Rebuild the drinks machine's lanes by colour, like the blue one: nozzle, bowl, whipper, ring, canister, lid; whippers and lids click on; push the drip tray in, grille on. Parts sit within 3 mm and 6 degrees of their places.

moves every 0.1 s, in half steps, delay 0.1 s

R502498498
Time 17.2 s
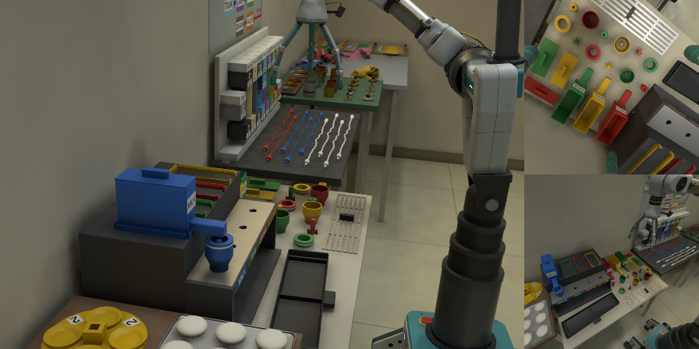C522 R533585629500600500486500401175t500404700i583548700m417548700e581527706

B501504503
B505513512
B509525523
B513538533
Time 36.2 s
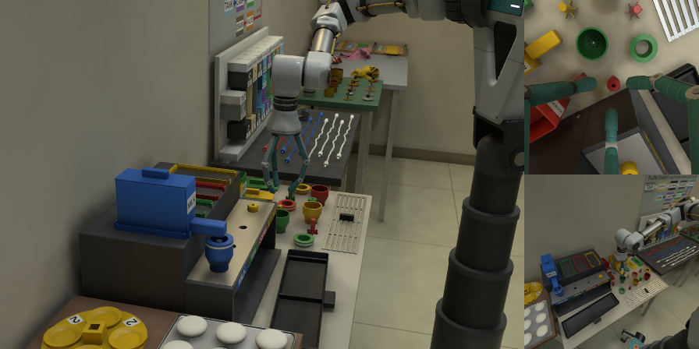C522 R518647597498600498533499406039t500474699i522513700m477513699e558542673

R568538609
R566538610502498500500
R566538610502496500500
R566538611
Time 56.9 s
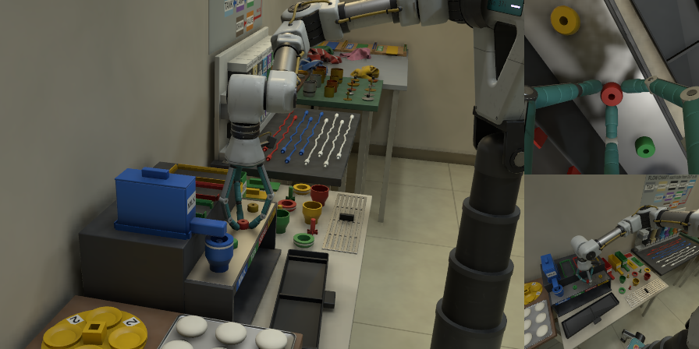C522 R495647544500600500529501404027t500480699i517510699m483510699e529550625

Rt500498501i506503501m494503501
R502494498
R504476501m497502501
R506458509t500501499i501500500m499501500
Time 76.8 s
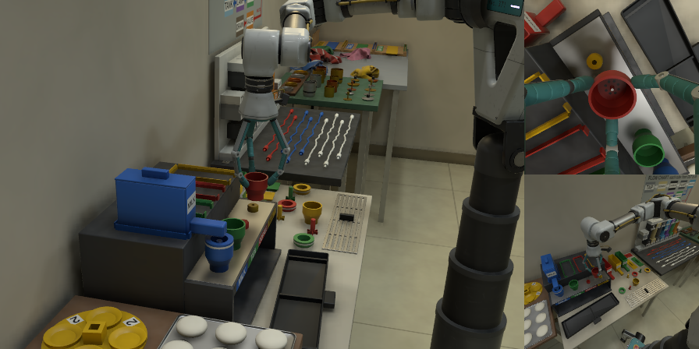C522 R500626555500600500528500404047t500471698i526516699m473516699e532539639

R480546447
R492536477t500516496m526487492
R498520492
hold
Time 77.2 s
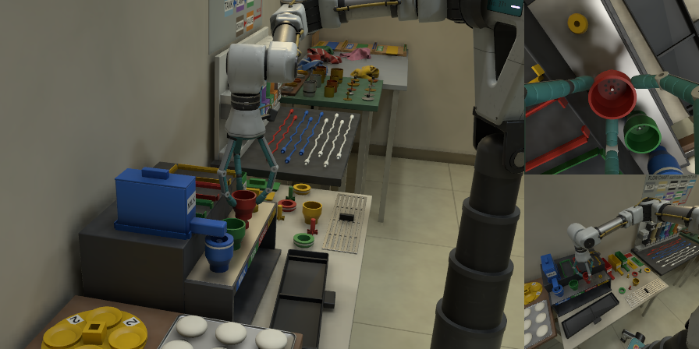C522 R495632544501600500529500404047t500471698i526516699m474516699e528543627

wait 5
R504496499
hold
Ri475487492
hold
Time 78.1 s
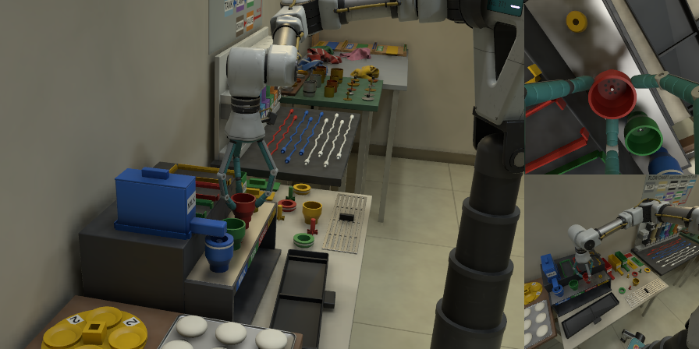C522 R495633544500600500529500404047t500471698i526516699m474516699e528543627

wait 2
R504500499
R504504501
R504508501
R502510500
R502510500
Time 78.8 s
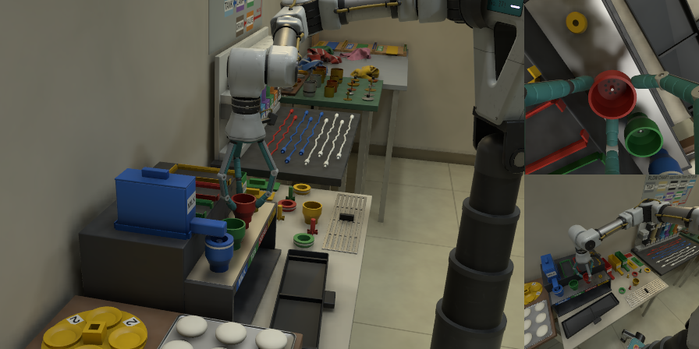C522 R495634544500600500529500404047t500471698i526516699m474516699e529544628

R502510498
R502510498
R502510498
R502510498
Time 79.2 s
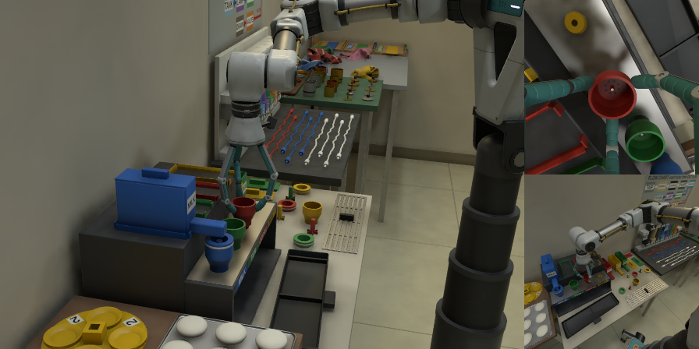C522 R495636544500600500529500404047t500471698i526516699m474516699e529545627

R504508499
R504508499
R504508499
hold
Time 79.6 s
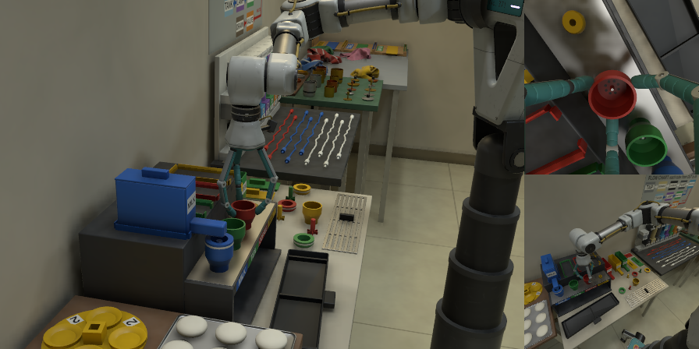C522 R495638544500600500529500404047t500471698i526516699m474516699e529546627

hold
R502498498
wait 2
Ri474488492m526488492
hold
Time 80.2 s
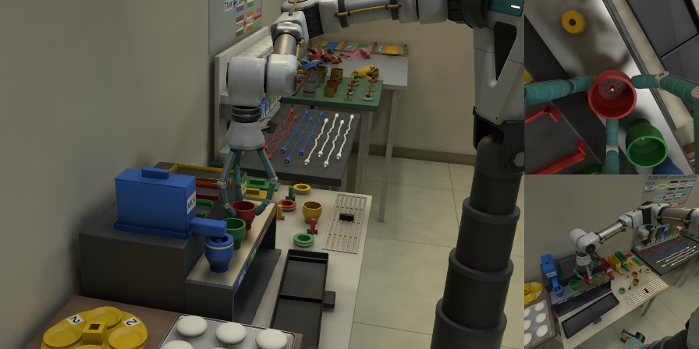C522 R495638544500600500529500404047t500471698i526516699m474516699e529546627

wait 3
Rt500515497i476488493
Rt500507499i488494497m512494497
R502500500t500499500i500500501m500500501
R502502500i501501500m499501500
Rt500499500i501501500m499501500
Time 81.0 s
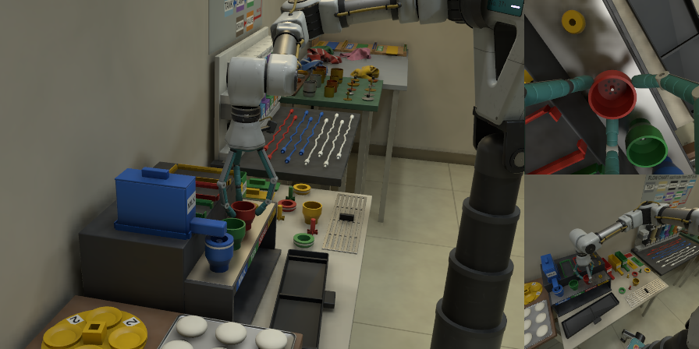C522 R495638544500600500529500404050t500470699i527517699m472517699e529546627

Rt500498500i501501500m499501500
Rt500497500i502501500m498501500
R504498497t500494500i505502500m495502500
Rt500494501
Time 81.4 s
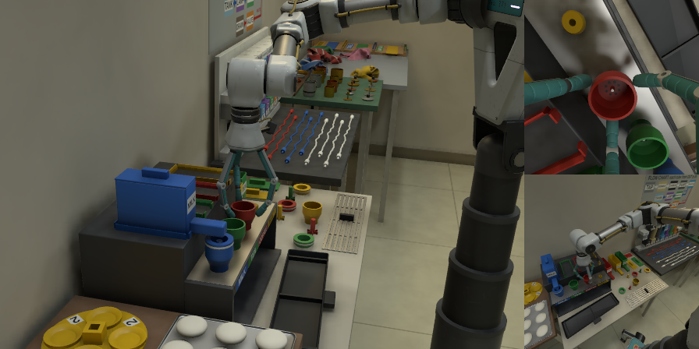C522 R495639544500600500529500404055t500467699i529518699m471518699e529546627

hold
hold
R502482498
R502460500
R508434509
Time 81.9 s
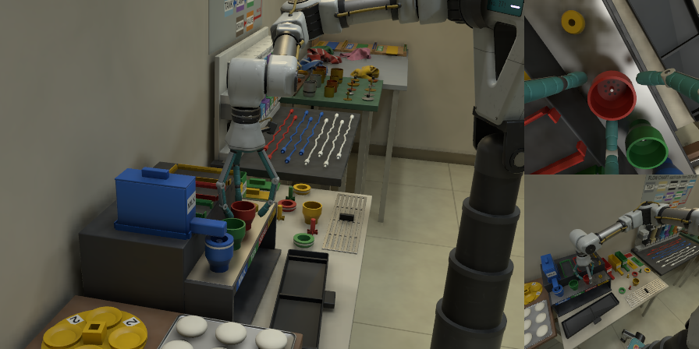C522 R495638544500600500529500404064t500462700i533520699m467519699e529546627

R517414525500502500500
R532430551
R548472580
R560516600502502500500e544500600
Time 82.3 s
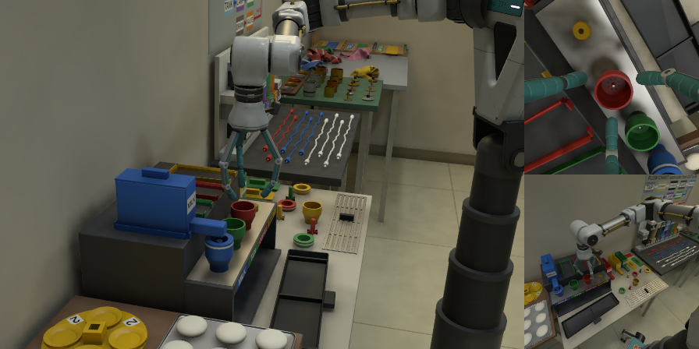C522 R498626549500600500528500404064t500462700i533520699m467519699e531540636

R566540610e555510607
R568550609e561512604
R568552609500502500500e569514603
R568554609e574514600
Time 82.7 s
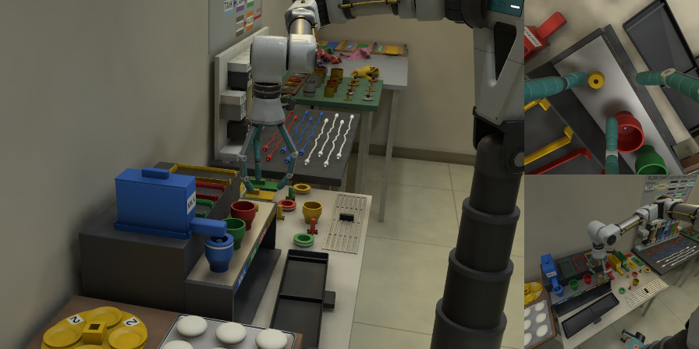C522 R507631565499600500528500404064t500462700i533520699m467519699e538542649

R568552609e580508599
R568552611
R568552609500502500500
R568552609
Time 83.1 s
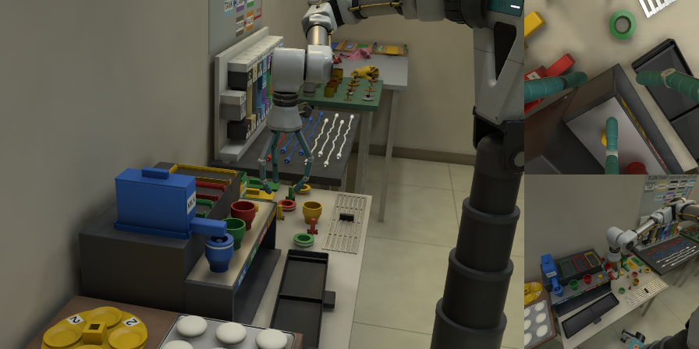C522 R518641583499600500527500404064t500462700i533520699m467519699e551543665

R568552611
R566552611502502500500
R566552610
R566554608
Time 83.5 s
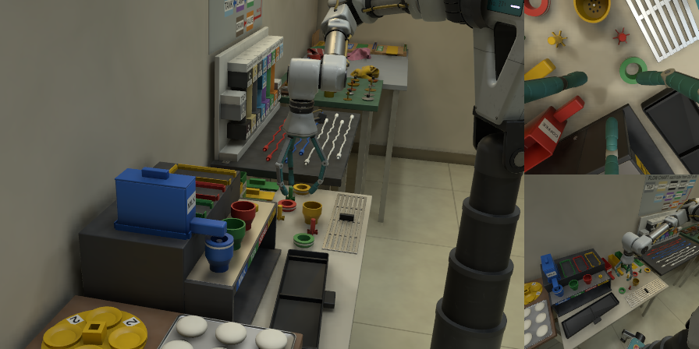C522 R530651604499600500526500403064t500462700i533520699m467519699e570543681

R562556602500502500500
R553556584
R536554558
R523544532
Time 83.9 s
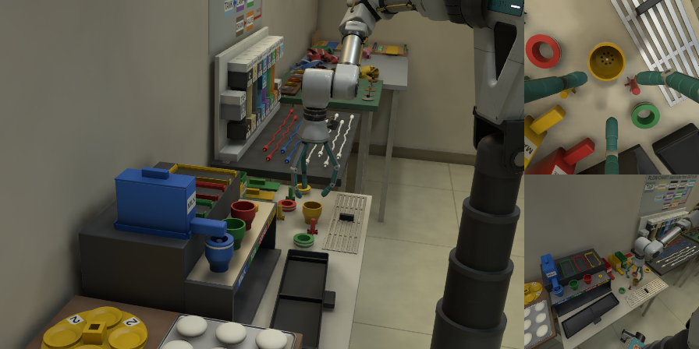C522 R540660620500600500525500403064t500462700i533520699m467519699e581541687

hold
hold
hold
hold
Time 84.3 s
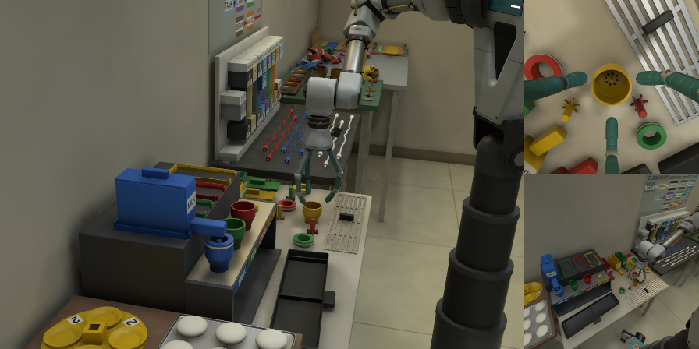C522 R541665623500600500525500403064t500462700i533520699m467519699e582541687

R502500498
R502508498
R502520498
R500528498
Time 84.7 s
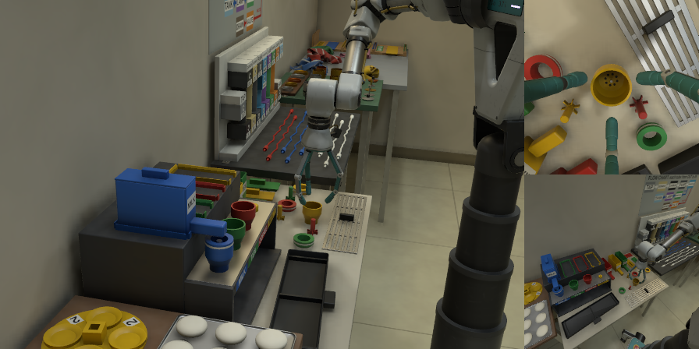C522 R541666623500600500525500403064t500462700i533520699m467519699e582542687

R500532498
R502530498
R502524500
R502514500
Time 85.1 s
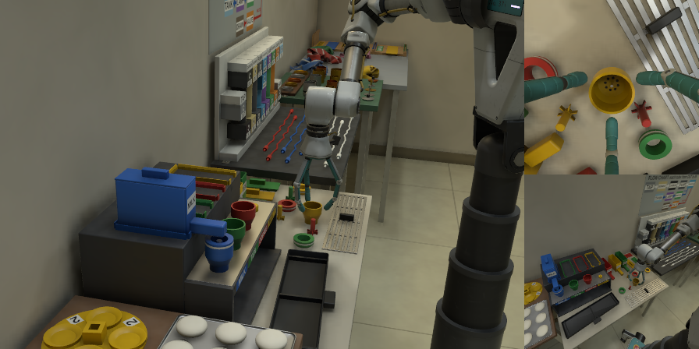C522 R541671623500600500525500403064t500462700i533520699m467519699e580544686

R502506498
hold
hold
hold
Rt500503500i498498500m502499500
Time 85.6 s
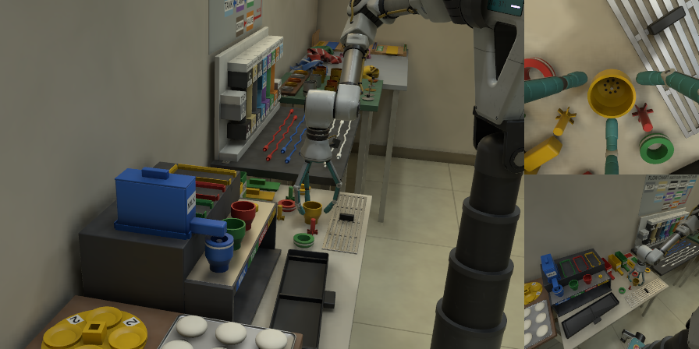C522 R541673623500600500525500403064t500462700i533520699m467519699e579545685

Rt500508500i493496500m507496500
Rt500501500i499499500m501499500
Rt500506499i492495499m508495499
Rt500503500i498499500m501499500
Rt500505500i496498500m504498500
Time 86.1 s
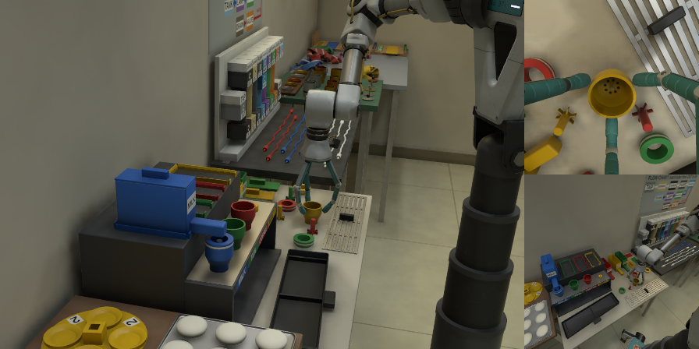C522 R541673623500600500525500403054t500466699i529517699m471517699e579545685

Rt500504499i494497499m506497499
Rt500511497i485490496m516491496
Rt500518495i476485492m524486492
Rt500518495i475485492m524486492
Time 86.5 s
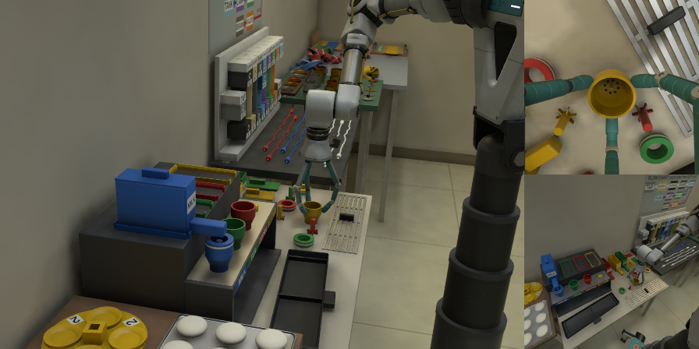C522 R541673623500600500525500403048t500470699i527516699m474516699e579545685

hold
hold
R501474496
R496448491
R482420471e499472504
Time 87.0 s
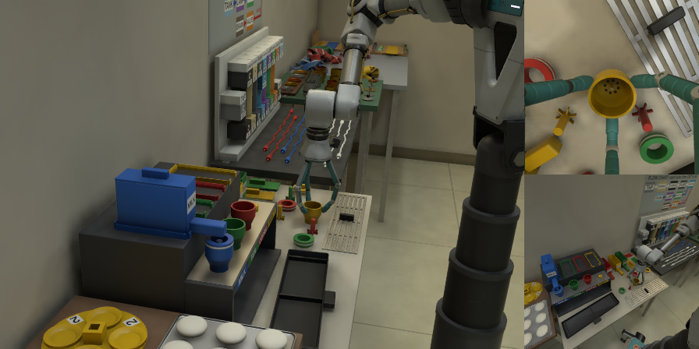C522 R541672623500600500525500403047t500470699i526516699m474516699e579545686

R468406449
R451404428500498500500
R443410413
R437418404502496500500
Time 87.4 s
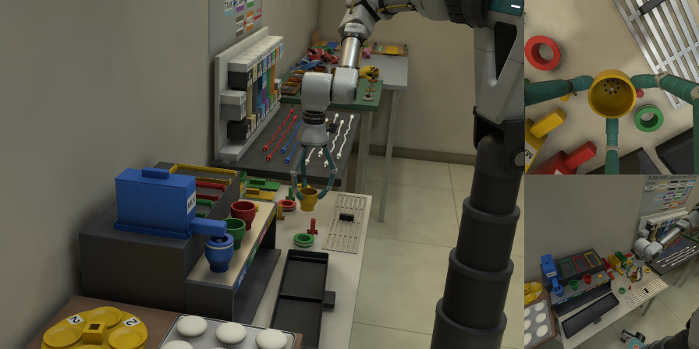C522 R536659616499600500525500403047t500470698i526516699m474516699e577541685

R434422399
R433424397
R433424397500498500500
R433424397e418486434
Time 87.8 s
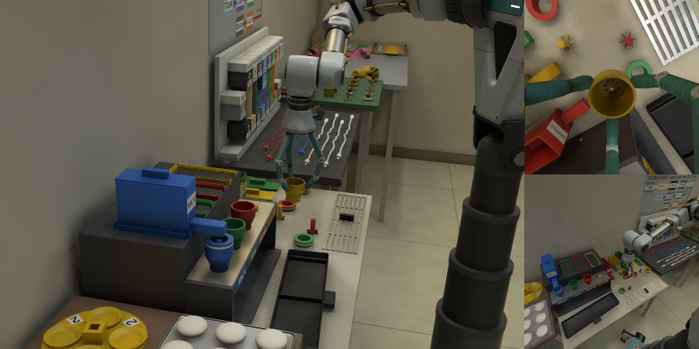C522 R525646601500600501526501404047t500470698i526516699m474516699e564542677

R431426397
R431428397500498500500
R431432397
R431450395500496500500
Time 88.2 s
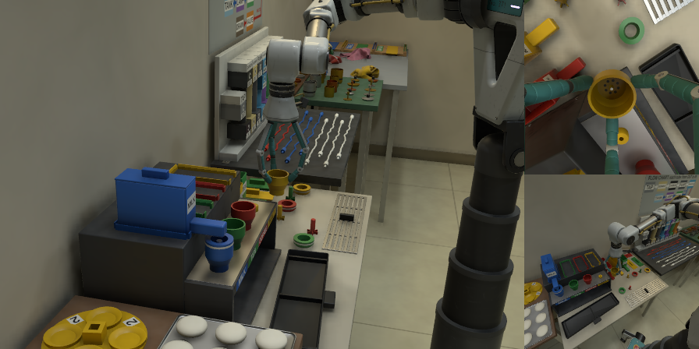C522 R512632582500600500527501404047t500470698i526516699m474516699e546540661

R434476401
R453508424
R471530453
R490530480
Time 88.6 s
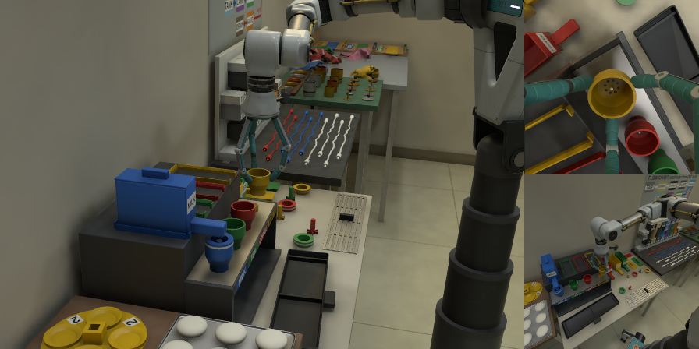C522 R502629568500600501529501404047t500470698i526516699m474516699e538540650

hold
R502506498
hold
hold
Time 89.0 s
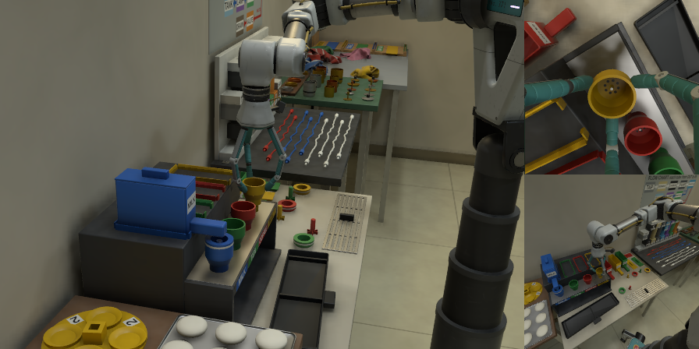C522 R500633566500600500529500404047t500470698i526516699m474516699e537542647

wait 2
R502500500498500500500
R502502500
R502506500e503498506
R502508500
